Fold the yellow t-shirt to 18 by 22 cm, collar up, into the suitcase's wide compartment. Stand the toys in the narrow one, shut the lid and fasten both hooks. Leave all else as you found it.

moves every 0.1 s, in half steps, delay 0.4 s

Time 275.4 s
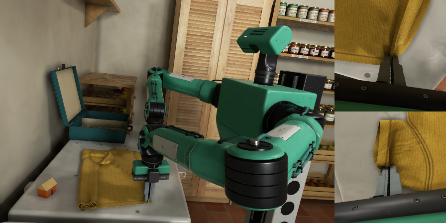C514 R498617505500600500404500471002e493536594 L499619423500600500596500528003e546546344

R475456490502502495500 L496484500501500493500
R471454489501500493500 L493486499503500492500
R467454491504500489500 L492486497504500489500
R464452488505500487500 L492484497503500488500
R461456487505500487500e489480472 L489486496503500488500
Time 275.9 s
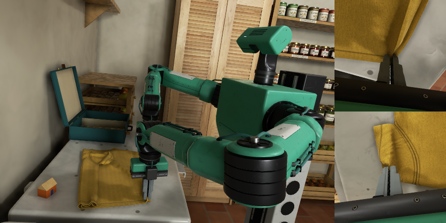C514 R493608503504600501404504472002e493533594 L498616423504600501596496528003e546545345

R459460488503500488500 L489488496505500487500
R457470489503500488500 L489488496504500485500
R456482487504500485500 L489490496504500485500
R454492486506500484500 L488494497504500485500
R449496486506500484500 L487496495503500483500
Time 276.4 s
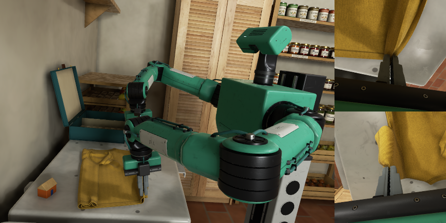C514 R482595500516599505405517473002e491527588 L495612422516599505595483527003e543544347

R449498486504500485500e479510450 L487496495505500482500
R451502485503500483500e479510446 L488496497506500484500
R451506485504500485500e480512443 L489498496504500485500
R454514486505500487500 L490500498504500485500
R456524487505500487500 L491502500505500487500
